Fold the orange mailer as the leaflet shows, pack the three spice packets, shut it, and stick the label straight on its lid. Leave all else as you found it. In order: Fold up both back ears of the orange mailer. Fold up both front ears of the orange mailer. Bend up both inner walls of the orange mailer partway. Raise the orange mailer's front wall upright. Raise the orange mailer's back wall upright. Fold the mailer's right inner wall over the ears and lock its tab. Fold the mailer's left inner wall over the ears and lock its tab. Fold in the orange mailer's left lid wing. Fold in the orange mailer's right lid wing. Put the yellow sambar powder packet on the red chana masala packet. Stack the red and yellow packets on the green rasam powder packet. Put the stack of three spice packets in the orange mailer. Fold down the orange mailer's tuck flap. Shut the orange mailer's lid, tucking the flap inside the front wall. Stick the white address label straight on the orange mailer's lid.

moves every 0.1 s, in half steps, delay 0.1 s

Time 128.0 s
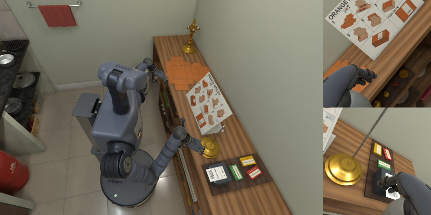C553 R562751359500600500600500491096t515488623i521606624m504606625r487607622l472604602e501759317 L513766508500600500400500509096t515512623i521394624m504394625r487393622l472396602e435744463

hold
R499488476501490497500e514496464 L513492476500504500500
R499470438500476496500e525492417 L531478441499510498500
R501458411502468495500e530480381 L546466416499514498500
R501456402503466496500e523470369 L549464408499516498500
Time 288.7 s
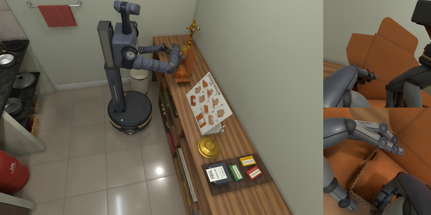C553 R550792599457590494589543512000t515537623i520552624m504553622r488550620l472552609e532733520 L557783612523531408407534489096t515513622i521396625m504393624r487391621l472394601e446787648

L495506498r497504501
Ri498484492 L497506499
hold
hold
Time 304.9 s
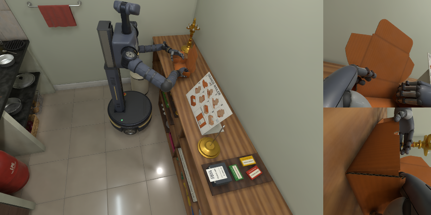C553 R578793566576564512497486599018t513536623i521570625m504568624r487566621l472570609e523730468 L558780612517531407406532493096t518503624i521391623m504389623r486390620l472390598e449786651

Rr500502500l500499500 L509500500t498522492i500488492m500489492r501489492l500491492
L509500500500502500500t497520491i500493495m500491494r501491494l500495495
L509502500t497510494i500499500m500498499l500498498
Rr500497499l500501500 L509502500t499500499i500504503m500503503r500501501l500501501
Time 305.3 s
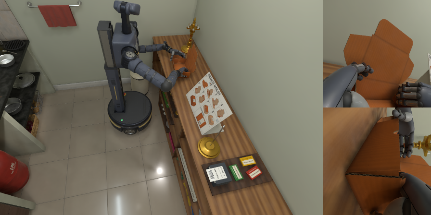C553 R578794567575564512496486599017t513536623i521570625m504568624r487568621l472569609e523730468 L559780613517531406406533494096t516525616i521381616m504378615r487380613l472385594e451786651

L509504500t500496501m500506504r500504503l499502502
L509502500t500496502m500505504
L507502501t499498501m500503502r500503502
hold
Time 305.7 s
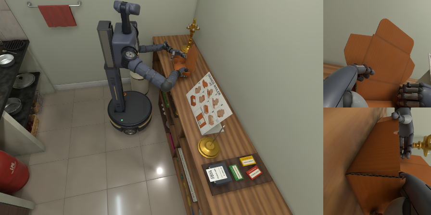C553 R578794567576564512496486599017t513536623i521570625m504568624r487566621l472570609e523730468 L560780613517531406406533494096t515522617i521385619m504384620r487384616l471387596e452786651

Rr500499500l500499500 Lt500499500
Lt499499500
Lt502500500
L504508498t501500500
L504512498
L503514496
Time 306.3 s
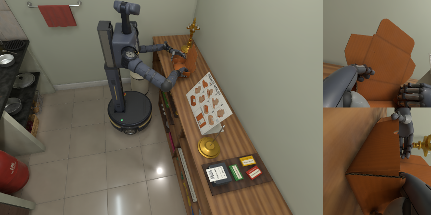C553 R578794567575565512496486599017t513536623i521570625m504568624r487566621l472569609e523730468 L560781613517531406406533493096t516521618i521385619m504384620r487384616l471387596e452786651

L503514496t499500500
L503512496
L502508499
hold
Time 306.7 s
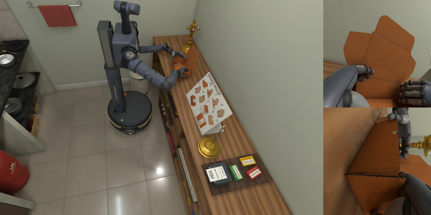C553 R578794567575565511496487599017t512536623i521570625m504568624r487566621l472569609e523730469 L560783612517531406406533494096t515521618i521385619m504384620r488384616l471387596e452786650

hold
L504504498
Lr499501501
hold
Rt506527488i499489497m500494498r501500500l500501500
Rt505519493i499494499m500496499
Rt505513496i499497500m500498500 Lr498502501
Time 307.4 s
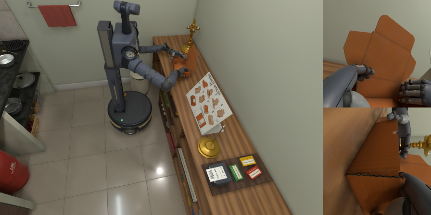C553 R578794567575565511496487599018t512536623i521570625m504568624r488567621l472570609e523730469 L560783612517531407406533494096t515521618i521385619m504384620r488383616l471387596e452786650

Rt505509498i500499500m500499500
Rt504506498i500500499r500501500
Rt504505499i500501500m500499500 Lr498502501
Rt504504499
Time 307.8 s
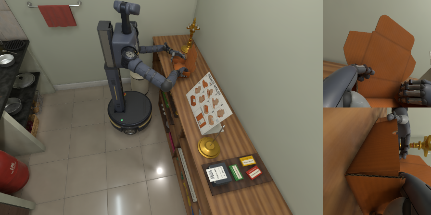C553 R578793567576564512496486599021t513535623i521572625m504569625r488568621l472570609e523730468 L560783612517531407406533494096t515521618i521385619m504384620r488384616l471387596e452786650

Rt503503499i500501500 Lr497502501
Rt503502500m500499500
hold
Rt502502500i500501501m500500499 L502506499
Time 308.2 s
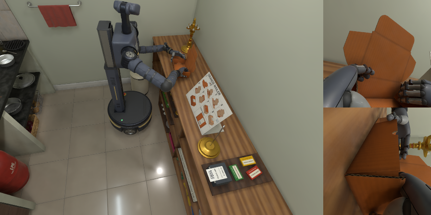C553 R578793567576564512496486599023t514533624i521573625m504570625r488568621l472570609e523730468 L560783612517531407406533494096t515521618i521385619m504384620r488384616l471387596e452786650

Ri500501500
Ri500501500 L499508498
Rm500498500 L496508497r498503501
Ri500499500 L495510498
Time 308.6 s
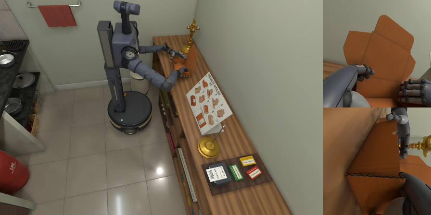C553 R578793567576564512496486599024t514533624i521575625m504571625r488568621l472570609e523730468 L559784612517531407406534494096t515521618i521385619m504384620r488383616l471387596e451787649

Ri500499500 L493510499
L493508499r497504502
L495508498
Rm500499500
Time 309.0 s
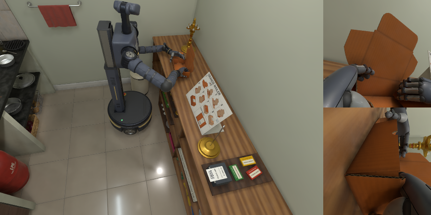C553 R578793567576564512496486599024t514533624i521574625m504570625r488568621l472570609e523730468 L558784612517531407406534494096t515521618i521385619m504384620r488383616l471387596e450787649

Rt501502499
Lr496504502
hold
Lt499502500
Lt500495504
Lt501485507
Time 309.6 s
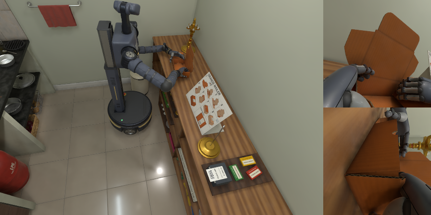C553 R578793567576564513496486599024t514533624i521574625m504570625r488568621l472570609e523730468 L558784612517531407406534494096t514522618i521385619m504384620r488384616l471387596e449787649

Lt502488505
Lt502489503
Lt501494500
Lt500497500
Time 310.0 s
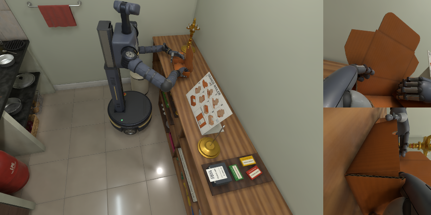C553 R578793567576564513496486599024t514533624i521574625m504570625r488568621l472570609e523730468 L558784612517531407406534494096t516508623i521385619m504384620r488384616l471387596e449787649

hold
Lt500500499r496503502
Lt500498499
Lt501495500
hold
Rt500502500 Lt501495500
Lt501495502
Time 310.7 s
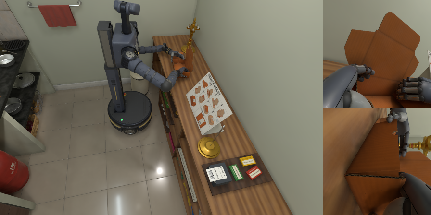C553 R578793567576564513496486599024t513533624i521574625m504570625r488568621l472570609e523730468 L558784612517531407406534494096t516506622i521385619m504384620r488384617l471387596e449787649

hold
hold
Lt500496501
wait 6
R503512496
R503510496
R503508496
R503506496
hold
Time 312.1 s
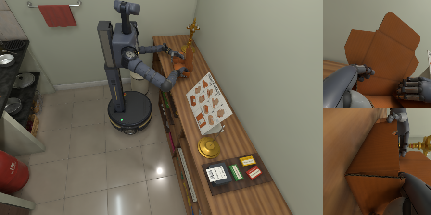C553 R578793567576564513495486599024t514533624i521574625m504571625r488568621l472570609e523730468 L558784612517531406406534494096t517506623i521385619m504384620r488384617l471387596e449787649

hold
Lt499498501
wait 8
Ri500502500m500501500r500502500l500502500
hold
Ri499502500l500502500
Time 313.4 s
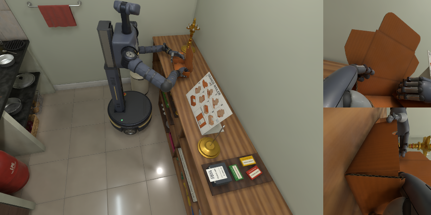C553 R578793567576564513495486599026t514533624i521576625m504572625r488569621l472571609e523731468 L558784612517531407406534494096t516507623i521385619m504384620r488384617l471387596e449787649

Ri499502500m500501499r500502500l500502500
Rt500502499i500502500r500502500l500502500
Rm500501500l500502500
hold
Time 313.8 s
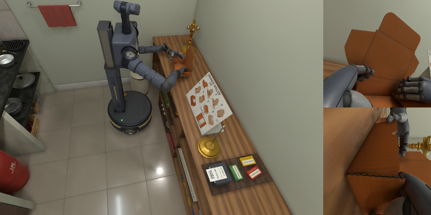C553 R578793567576564513495486599028t514533624i521578625m504574625r488572621l472573609e523731468 L558784612517531407406534494096t516507623i521385619m504384620r488384617l471387596e449787649

hold
hold
R502502499
R502496499
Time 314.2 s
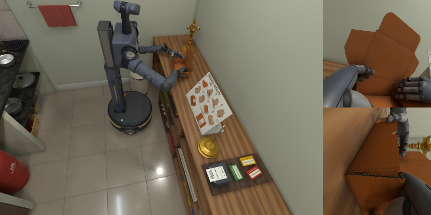C553 R578793567576564513495486599028t514533624i521579625m504575625r488572621l472574609e523730468 L558784612517531407406534494096t516507623i521385619m504384620r488384617l471387596e449787649

R502490499
R501482502501500497500
R501478502
R501478502m500501500r500502500l500502500
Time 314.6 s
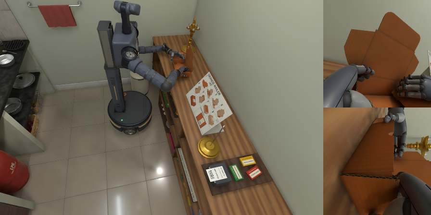C553 R578789567577562513495486599029t514533624i521580625m504574625r488572621l472574609e523729467 L558784612517531407406534494096t516506623i521385619m504384620r488384617l471387596e449787649

R501478502i500499500
R500482500
R500488500i501499500
hold
